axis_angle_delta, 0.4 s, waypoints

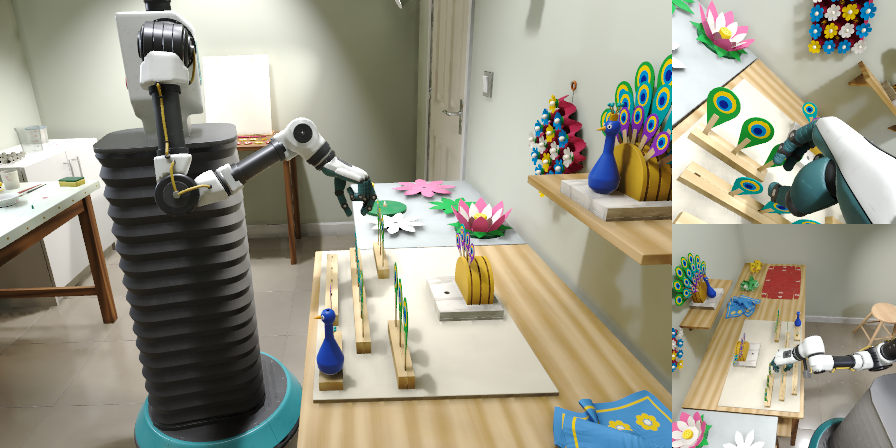R 405 -326 951, 8 -10 -99, 97 -21 10, 20, tips 14 30 125, 24 64 126, 6 64 125, -10 40 66, -21 39 59. Base. Camera 128 -1397 1332, 19 92 -35, 97 -22 -4

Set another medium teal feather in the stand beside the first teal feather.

position: -0.9 0.1 -1.8; rotation: 0.99 -0.14 0.04 2.7; gripper: 2.0; thumb: 0.0 0.0 0.0; index: 0.1 0.1 0.0; ring: 0.0 0.0 0.0; little: 0.0 0.0 0.0
base: 0.0 0.0 0.0
